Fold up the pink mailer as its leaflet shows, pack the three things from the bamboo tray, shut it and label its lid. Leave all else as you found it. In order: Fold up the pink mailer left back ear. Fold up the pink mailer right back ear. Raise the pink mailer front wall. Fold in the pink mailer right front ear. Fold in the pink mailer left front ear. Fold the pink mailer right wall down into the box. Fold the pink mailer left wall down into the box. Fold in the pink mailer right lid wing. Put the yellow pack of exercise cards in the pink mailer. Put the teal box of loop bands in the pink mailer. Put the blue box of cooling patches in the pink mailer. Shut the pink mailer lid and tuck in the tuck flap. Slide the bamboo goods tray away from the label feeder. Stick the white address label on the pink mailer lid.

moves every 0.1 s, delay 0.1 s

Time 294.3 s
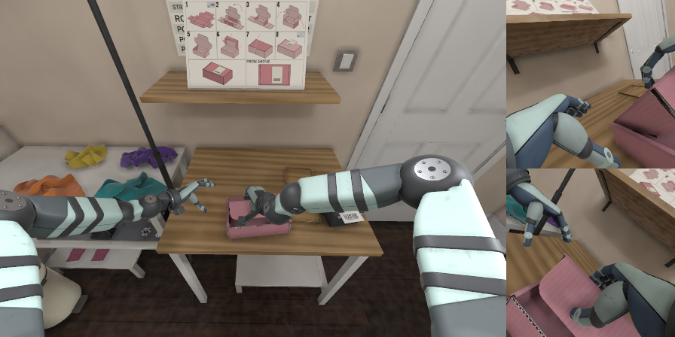C542 R498634351477595521478474594049t513510604i518571605m503572605r489571602e571555302 L458638363556581516476535410081t512510603i518412604m503411605r490410602e403560289 E500542

Rt500499501e503505501 L493501501510506526500
Ri500499500m500498500 L494501501510506526500
L495501501510506527500
Rm500499500 L497500501507504520500
Rt499501500
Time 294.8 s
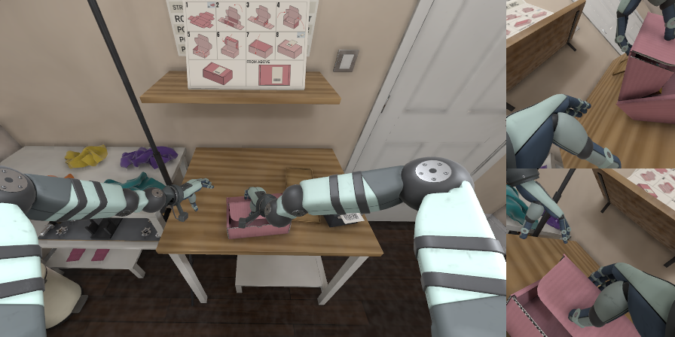C542 R498634351476595522478473594050t513508605i518571605m503571605r489571602e572556302 L454639364521594527452533419081t512510603i518412604m503411605r490410602e410551290 E500542

hold
L500500499500500500500
hold
L501499499
hold
Rm500499499
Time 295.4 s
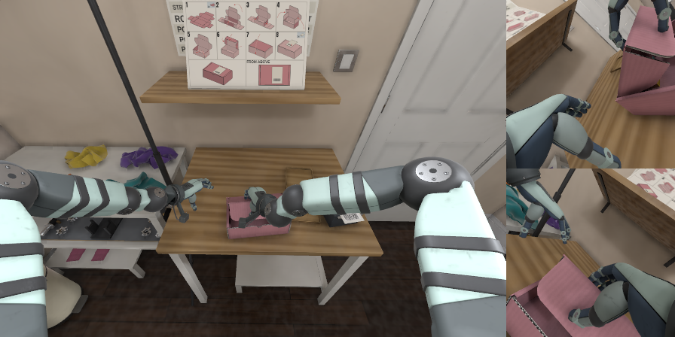C542 R498634351476595522478473594050t513508605i518570605m503571605r489571602e572556302 L454639364517595528450532420081t512510603i518412604m503411605r490410602e412549291 E500542

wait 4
Rm500500501
hold
hold
Rt499502500
hold
hold
hold
Rt498502500
hold
Rm500500499
hold
hold
hold
Rm500500501
hold
hold
Rt499502499
hold
hold
Rt499502500
R501500499
hold
Rm500500499
hold
Rt499502501
Rm500499500
hold
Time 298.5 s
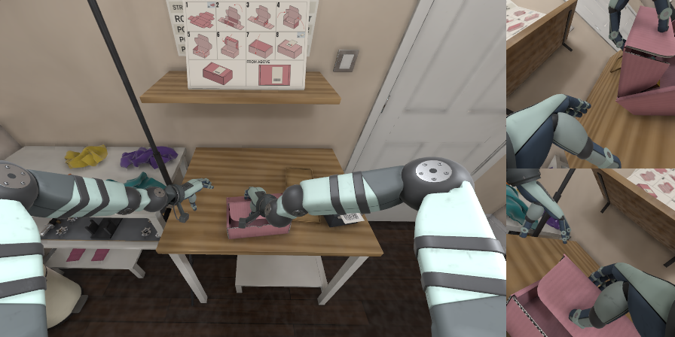C542 R498634351476595522478473594050t513508605i518571605m503571605r489571602e572556302 L454639364517595527450532420081t512510603i518412604m503411605r490410602e412549291 E500542

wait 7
Rt499502499
hold
hold
hold
hold
hold
Rm500500501
hold
Rt498501501
L503501500
L517509504500501500500
L533518509500502500500
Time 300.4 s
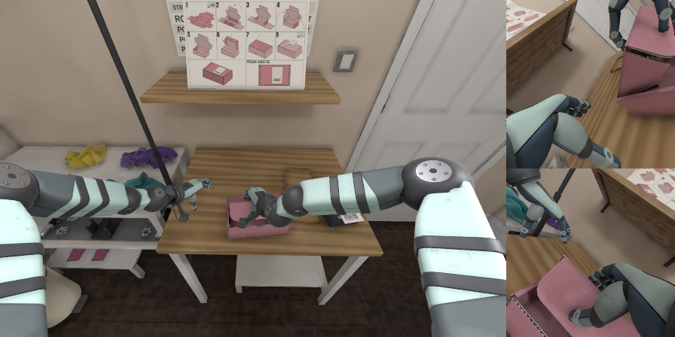C542 R498634351476595522478473594051t512508605i518570605m503571606r489571602e572556302 L455640364517595528450533420081t512510603i518412604m503411605r490410602e414550292 E500542

Rt499502500 L542523511500502500500
Rt500501500i500499500m500499499r500499500 L542524510500502500500
Rt500505500i500497500m500498499r500496500 L529526505
R500500499501500500500t500507499i500496500r500494500 L516526499
R498504501504501501500m500498500 L507520492
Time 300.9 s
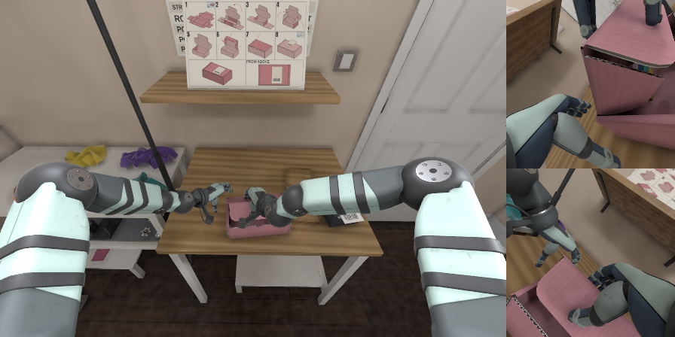C542 R498634351476595522478473594049t513508605i518569605m503570605r489569602e571556301 L472653369518595526448532421081t512510603i518412604m503411605r490410602e425562301 E500542

R498508502507501503500i500496500m500497500r500499500 L505511489
R499511502509501505500t500506500i500496500m500497500 L502505491
R499513501509501505500t501504500i500498500
R500513499509500505500t501504500i499500500m500500501
R501513497510499506500t501505500i500501500m500501500 Li503505502
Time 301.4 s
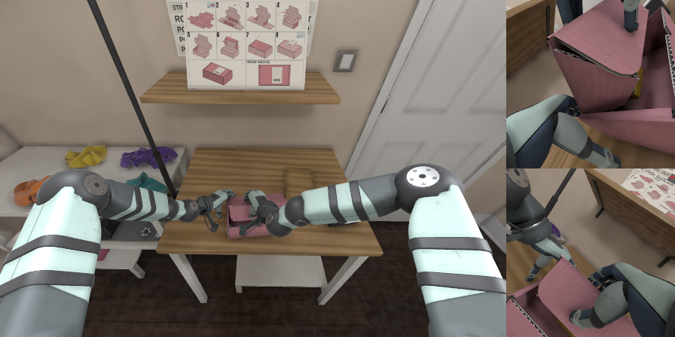C542 R497638352471590533481460590048t511505604i518566605m503567605r489567602e572562303 L473656367518594528449533421081t512511603i515407603m503411605r490410602e425563302 E500542

R501513496510499507500t501505500
R501512496510500506500i500501500 Li504506503
R501507498507500504500 L501503496i504507503
Rt501504500i500501500 Li504507503
R500500500 Li504507503
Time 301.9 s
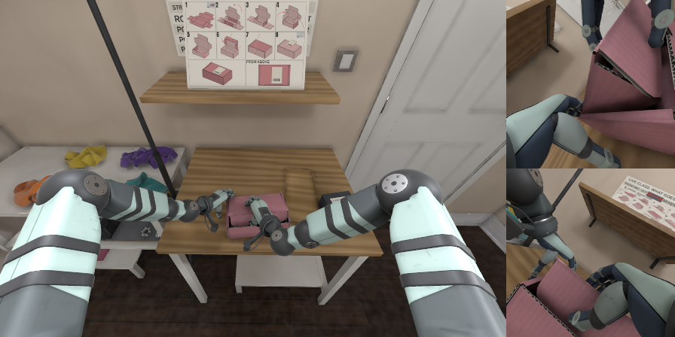C542 R498643350463582544484447583050t512505604i517567605m503568605r490568602e568565305 L474656367519594528449533421081t512511603i516408603m503411605r490410602e426563302 E500542

Li504508503
Li504508503
Rt501504501i500501500r500500501 Li504508503
R503497495499500498500t501501501i500504500m500503500r500504501 Li504508503
R506496490497500496500t501495501i500510501m500510501r500508500
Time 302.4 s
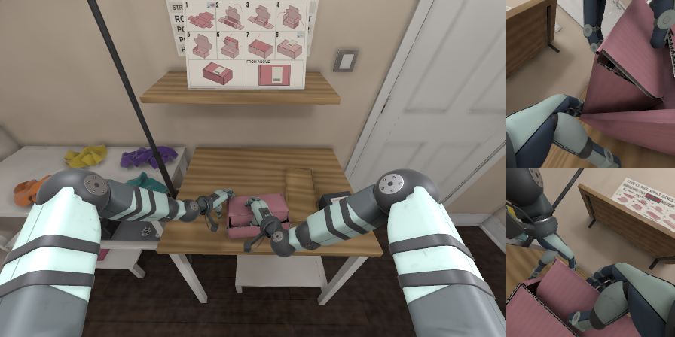C542 R498643350463582544484447583051t512504604i518568605m503569605r490568602e568565305 L474656367519594528449534421081t512511603i517409604m503411605r490410602e426563302 E500542

R505498490495501494500t501492500i500513500m500513500r500508500e516502496 Li504508503
R502501492494501493500t500492500i500511500m500511500r500512500
R501504494492500492500t500494499i500506499r500508499 Li501505501
R500505494491500492500t500498500r500508499 Li501502500
R500507493490501492500r500503500 Li500499500
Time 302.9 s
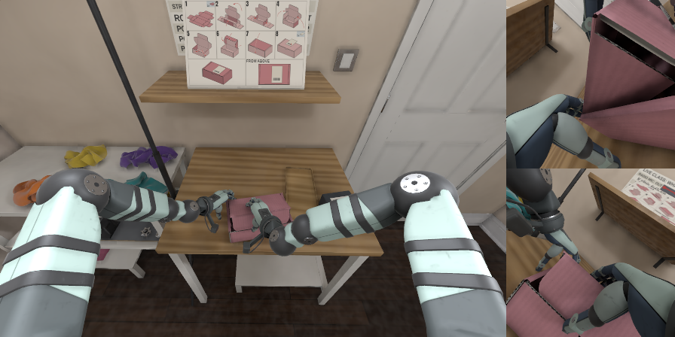C542 R499643345475590534478460589077t513495604i518583605m503584605r490584602e574565303 L474657366518595527448532421081t512510603i521418606m503411605r490410602e425563301 E500542

R501509492489501491500r500502500 Li500497499
R501510493490501491500r500499500 Li500496499
R500510494491501492500m500497500r500498500 Li499498499
R500510496493502493500 Li499496499
R499508497495502494500m500495500 Li498496498
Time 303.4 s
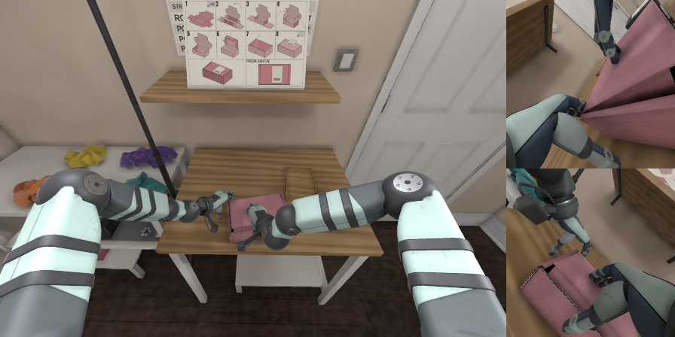C542 R500648342488597520476478595077t513495605i518583605m504586605r490584602e568566304 L474657366518595527448532421081t513510603i520415606m503411605r490410602e426563301 E500542

R499507497497502496500m500494501e490507503 Li498495498
R500504498498502498500 Li498497499
Rm500495501
R501502499
Rm499494501
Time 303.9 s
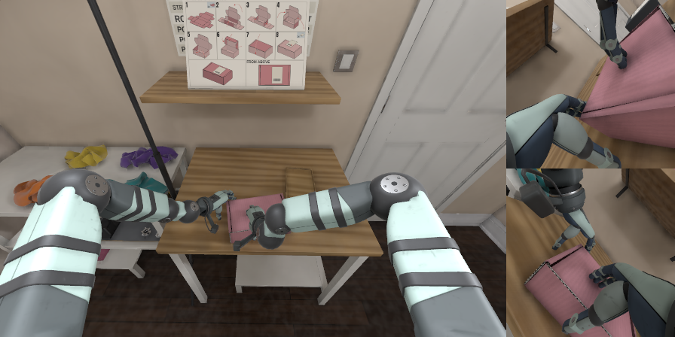C542 R500650342493598518478481596076t513495605i518583605m504585605r490584602e565568305 L474657366518595527448532421081t513510603i518411604m503411605r490410602e426563302 E500542

hold
R501499498498500500500t500502500i500497500m499495501r500498500 L500497499t500493502i500502501m500502500r500501500
R503486497t500505500i500494500m500493500r500494500 L498484499t500490501i500505501m500505500r500505500
R506471496499501500500t500508500i500491500m500490500r500491500 L495470500t500491501
R517466497498504500500t500510500i500490500m500491500r500489500 L493462498i500505500m500505500
R530473498496507500500t500511500i500489500m500490500r500489500 L492463494501501500500t500495500i500505500m500505500r500504500
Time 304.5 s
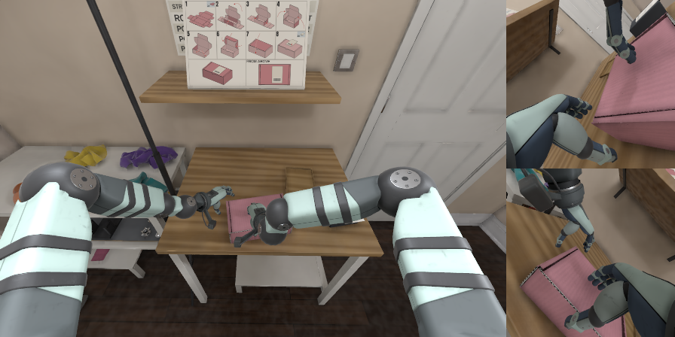C542 R502643341493598516479483596062t513501605i518575605m503576605r490577602e567564304 L472649366518595527448533421073t513501604i518416605m503415605r490415603e424558300 E500542

R542485501494509500500t500510500i500495500m500495500r500495500 L492468488504504497500t500495500i500505500m500505500
R549492503492511501500t500504500i500495500m500495500r500495500e536496488 L492474481508508494500t500495500i500505500m500505500r500504500
R551496504492512501500t500503500m500496500e537499486 L490479475510511492500t500495500i500505500m500505500r500504500e466503484
R551498504492513500500t500502500m500499500e533499485 L491481474510511492500t500495500i500505500m500505500e467507484
R550501503491513500500t500513498i500493499m500496499e528501486 L494488482507507495500t500495500i500505500m500505500r500504500
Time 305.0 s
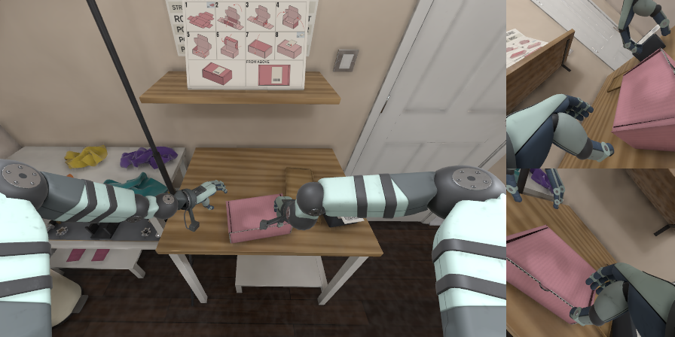C542 R524637342494600505498495600043t513511605i518566605m503567605r490567602e582558298 L468635358530589534442545432058t513495604i518424605m503423605r490420602e413550292 E500542

R549505504492512500500t500501500i500499500m500499500e525504487 Lt500496500i500505500m500505500r499504500
R541518504495508500500i500501500e520511491 Lt500496500i500505500m500505500r499504500
R530530504497504500500e515521496 Lt500496500i500505500m500505500r500504500
R519539503 Lt500496500i500505500m500505500r500504500
R512539502 Lt500497500i500505500m500505500r500504500
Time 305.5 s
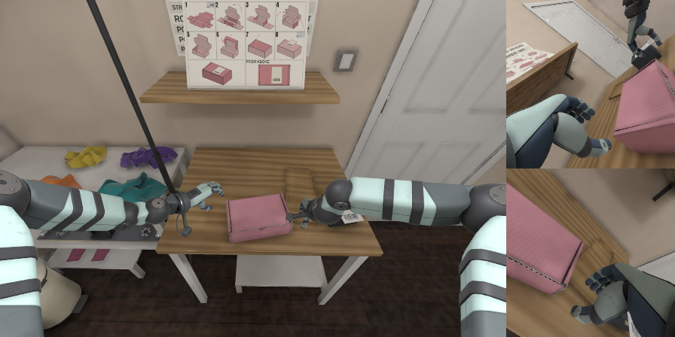C542 R545648344494600495513506599040t513513605i518565605m503566605r490567602e596565292 L467633355534587537441550436043t513488604i518432605m504431605r489427602e408551289 E500542

R506525500 L499499499500500499500t500497500i500505500m500505500r500505500
R502509499501501500500 Lt500497500i500505500m500505500r500505500
Lt500497500i500505500m500505500r500505500
Lt500496500i500505500m500505500r500505500
Lt500496500i500505500m500505500r500505500
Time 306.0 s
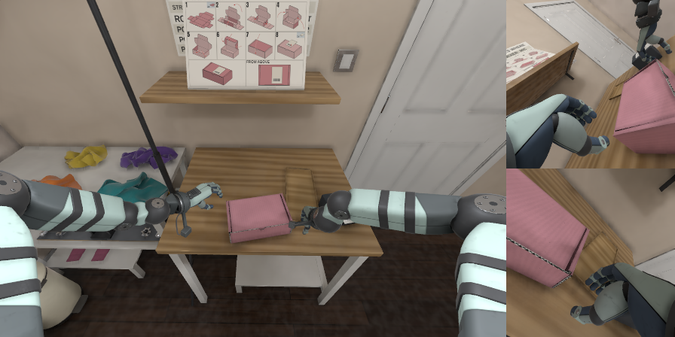C542 R547655345494600496513505599040t513513605i518565605m503566605r490567602e597568293 L467633355534586537441550436033t513484604i517439605m504438605r489433602e408552289 E500542

Lt500496500i500505500m500505500r500506500
Lt500496500i500505500m500505500r500506500
Lt500496500i500505500m500505500r500506500
Lt500496500i500505500m500505500r500506500
Lt500496500i500505500m500505500r500506500
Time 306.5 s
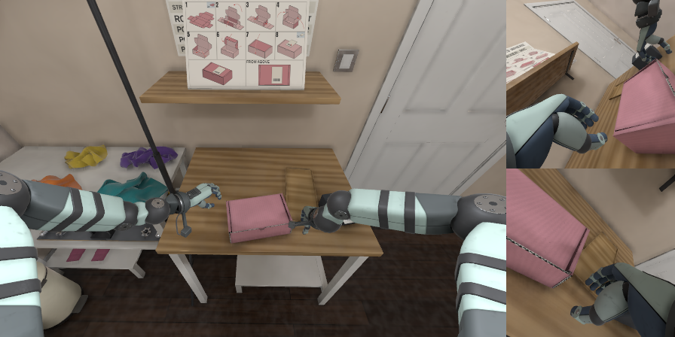C542 R547655345494600496513505599040t513513605i518565605m503566605r490567602e597568293 L467633355534586537441550436018t513478605i517448605m504446605r489443603e408552289 E500542

Lt500496500i500505500m500505500r500506500
Lt500495500m500505500r500506500
Lt500495500m500503500r500505500
Lt500495500
R501501499500499500500 Lt500496499i500502499m500502499
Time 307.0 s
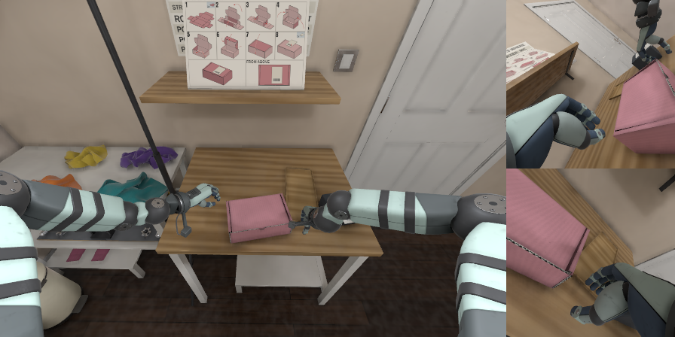C542 R547655345494600496513505599040t513513605i518565605m503566605r490567602e597568293 L467633355534586537441550436006t513471605i517452605m504452605r489451603e408552289 E500542

R501513500500498500500 Lt500499500i501500500m499500500
R502526501500498500500 Lt500499500i500499500
R502527505500498500500 Li500499500m500499500
R503519509
R502508516
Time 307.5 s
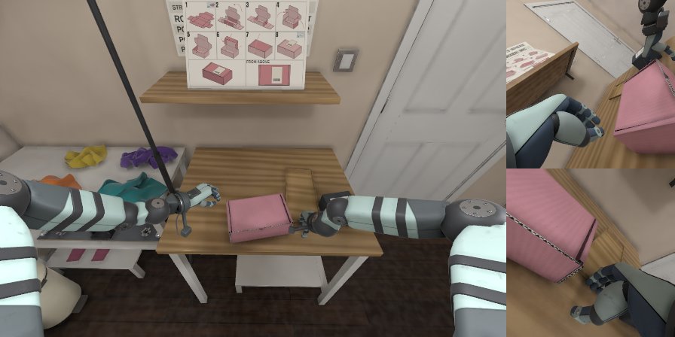C542 R548665347494600495510505599040t513513605i518565605m503565605r490567602e595574294 L467633355534586537441550436004t513469605i518453605m503452605r489451603e408552289 E500542

R503502521 L500499498
R503502525
R503502526m500504501e489506507
R504502526m500505501e489507508
R504501525e489508507
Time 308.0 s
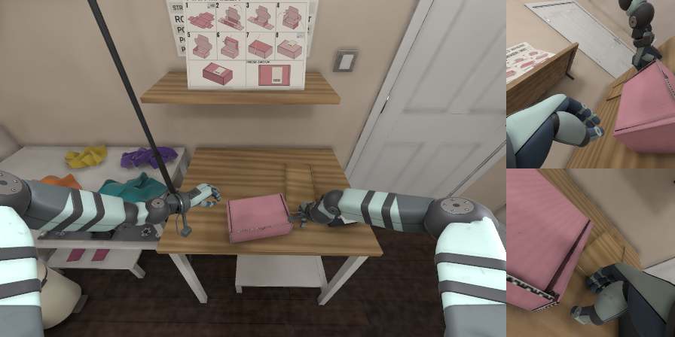C542 R549665359494600496510505599038t513513605i518565605m504562604r490566602e592575297 L467633355534586537441550436004t513469604i518453605m503452605r489451603e408552290 E500542

R504501525m500506502e487506509
R504501525m499506502
R504502525m499506502
R504502525
R503501526500500500500m500504500
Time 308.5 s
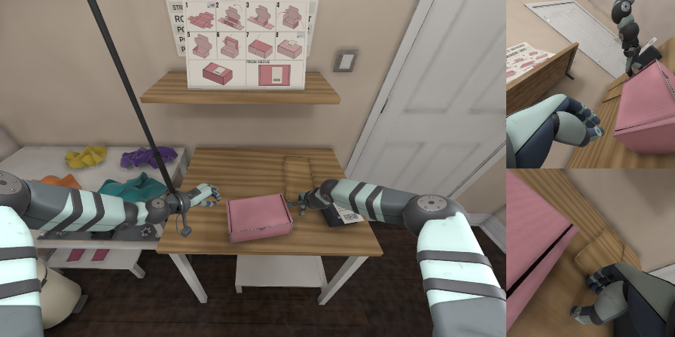C542 R551665374494600496510505599041t513513605i518565605m503566606r490566602e583578301 L467633355534586537441550436004t513469604i518453605m503452605r489451603e408552289 E500542

R504501525m500503500
R504501525
R504501523
R502501514
hold
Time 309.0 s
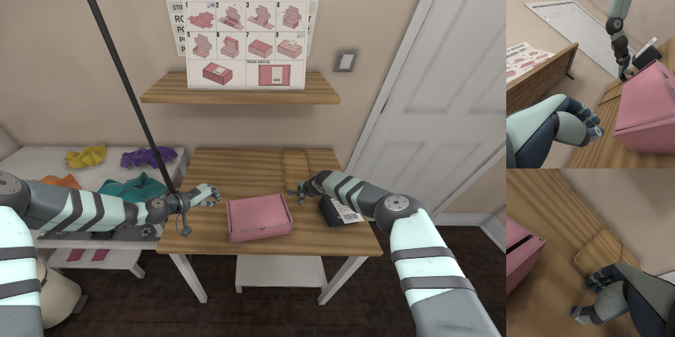C542 R552665385494600496510505599041t513513605i518565605m503567605r490566602e574582304 L467633355534586537441550436004t513469604i518453605m503452605r489451603e408551289 E500542

Rm500502500 L501499499
hold
R500498497t500502500i500499500m500499500r500498500
R500486491t500506500i500495500m500495500r500495500
R500473483500500500500
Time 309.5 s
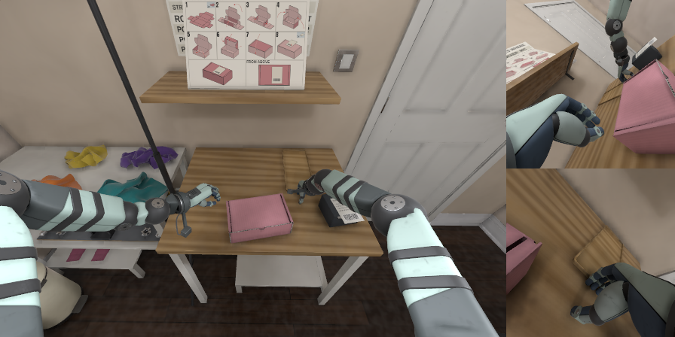C542 R552665385494600496510505599040t513513605i518565605m503567605r490565602e573582304 L467633355534586537441550436004t513469604i518453605m503452605r489451603e408551289 E500542

R501464472502499499500t500505500i500496500m500495500r500495500
R503463462504497498500t500501500i500501500m500499500e540472482
R504463458505496498500t500508498i500496499m500498499
R504465458505496498500t499501500i500499500m500498500
R504466459505496497500t500503499m500499500
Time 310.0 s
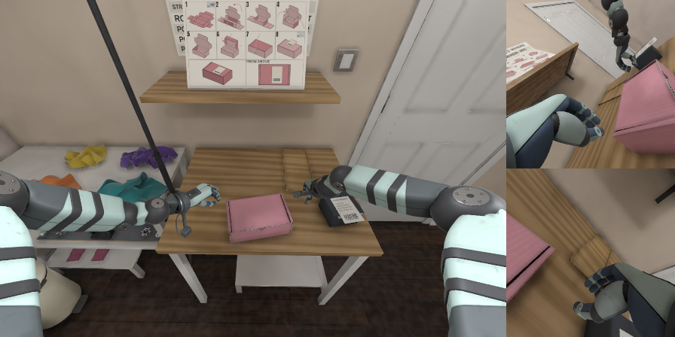C542 R553647369497600502506498600026t513521604i518559605m503561605r490560602e590568297 L467633355534586537441550436004t513469604i518453605m503452605r489451603e407551289 E500542

R506468459505496497500t501510498i500496500m500497500
R516479460506494498500t500499500i500501500m501500500
R527493460508493500500t500504499i500497499m500498499
R533501461509492501500t499493501i500501500m500499500e548520447
R535502462509492501500e545527439
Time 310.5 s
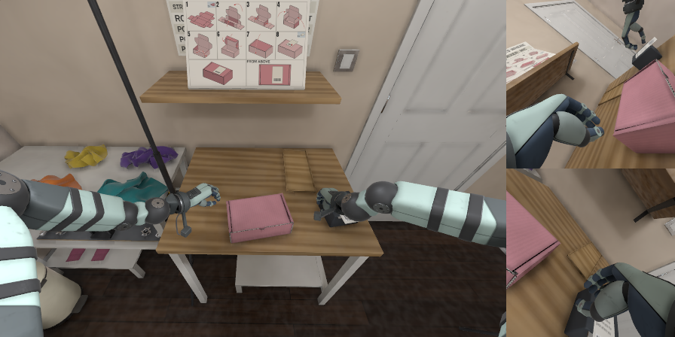C542 R562637349499599514496486599020t513525603i518557604m504559605r490559602e610561280 L467633355534586537441550436004t513469604i518453605m503452605r489451603e408551289 E500542

R536504465509492501500m500500501e539534431
R535505469511492501500i500501501
R531508479516494502500
R527510489521498503500
R526512498523500503500
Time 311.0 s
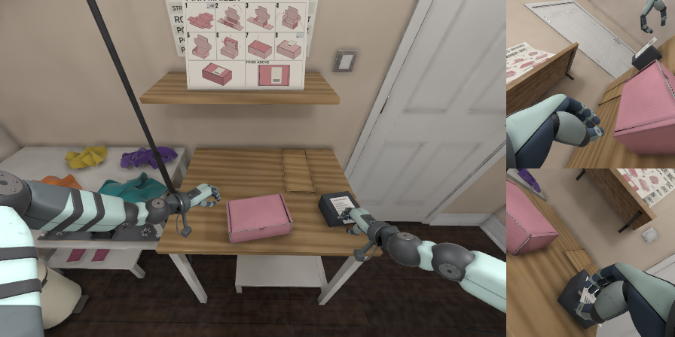C542 R578640336493593535485464592026t512520604i518559606m503559605r490559602e627578245 L467633355534586537441550437004t513469604i518453605m503452605r489451603e407552290 E500542

R526514503524501503500
R526516505525501503500
R524516504524500503500
R513510502516499502500
hold
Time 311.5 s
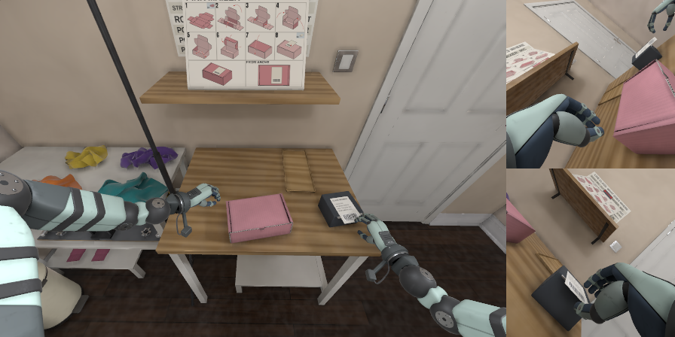C542 R591647338489571569488430570026t512520604i518559606m503558605r490559602e626583247 L467633355534587537441550436004t513469604i518453605m503452605r489451603e407552290 E500542

R498499500
hold
hold
hold
B496500500
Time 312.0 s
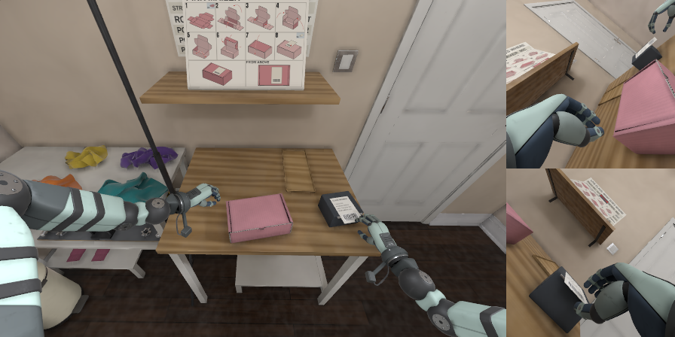C542 R591647338488569571489428568026t512520604i518559606m503558605r490559602e625585251 L467633355534586537441550436004t513469604i518453605m503452605r489451603e407552290 E500542

B484500500
B470501500
B464501499
B471501499
hold
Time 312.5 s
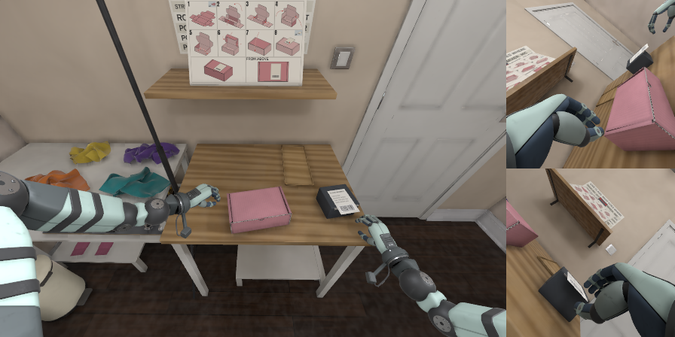C542 R591647338488569571489428568026t512520604i518559606m503558605r490559602e626585253 L467632355534586537441551437004t513469604i518453605m503452605r489451603e407551291 E500542

hold
hold
hold
hold
hold
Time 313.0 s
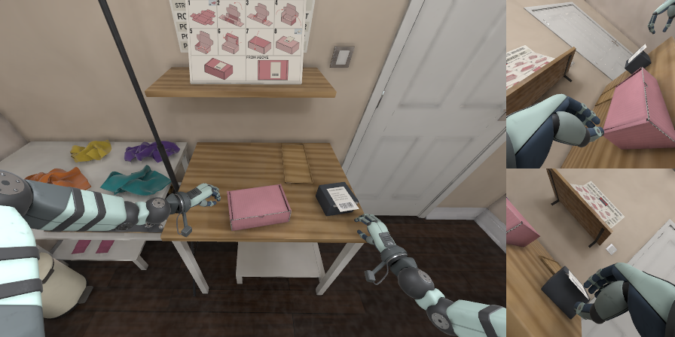C542 R591647338488569571489428569026t512520604i518559606m503558605r490559602e625585250 L467633355534587536441550436004t513469604i518453605m503452605r489451603e407552288 E500542

hold
hold
hold
hold
R500499500
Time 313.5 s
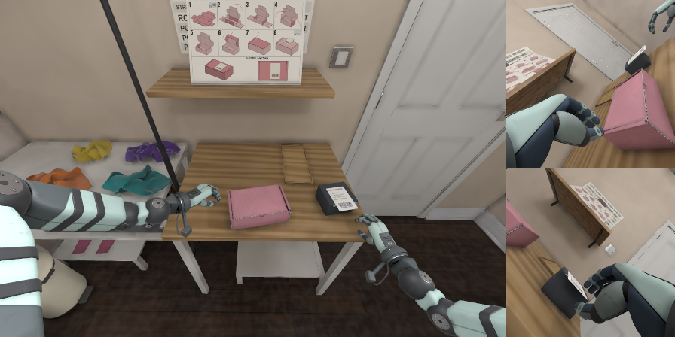C542 R591647338488569571489428568026t512520604i518559606m503558605r490559602e625585251 L467633355534587537441550436004t513469604i518453605m503452605r489451603e407552289 E500542

R502501510503500500500
R503504523506500501500
R502505530507500501500
R501505530507500501500
R500502526
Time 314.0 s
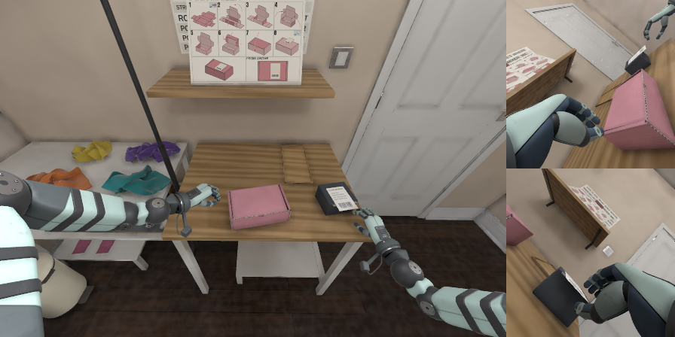C542 R592649350487563577489422562026t512520604i518559606m503558605r490559602e620589263 L467633355534587537441550436004t513469604i518453605m503452605r489451603e407552289 E500542

R498500522
R497498518
R496499515
R497499513
R497499512
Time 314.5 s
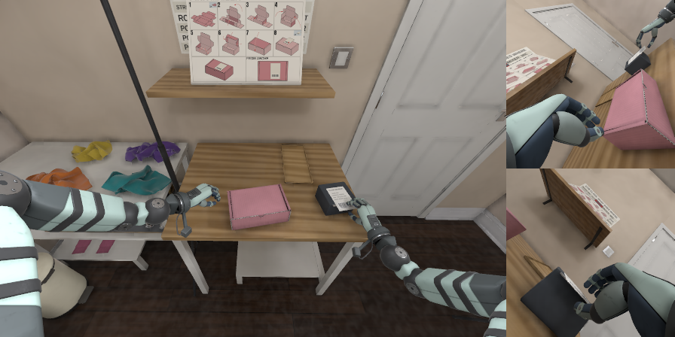C542 R591650359487562578490421561026t512520604i518559606m503558605r490559602e617591269 L467633355534586537441550436004t513469604i518453605m503452605r489451603e407552290 E500542

R498499507
hold
hold
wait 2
Rt500501501i500497500m500498500r500499500
Rt500504501i500494500m500495500r500496500
